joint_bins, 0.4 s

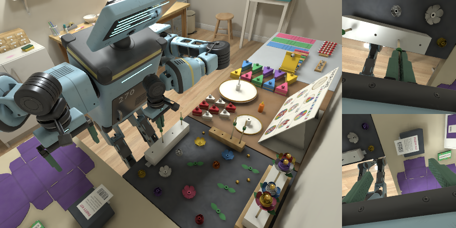R joints 25 111 27 123 -56 101 -139, 321 -381 364, 0 0 -100, 0 -100 0, 110. L joints 120 5 -92 118 -86 86 -67, 302 -42 175, 2 0 -100, 1 -100 0, 5. Torso joints 433. Base. Camera 772 -450 819, -51 52 -68, 76 65 -7

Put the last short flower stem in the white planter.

128 128 128 128 128 128 128 255 125 127 123 129 122 126 130 14 128 128 128 128
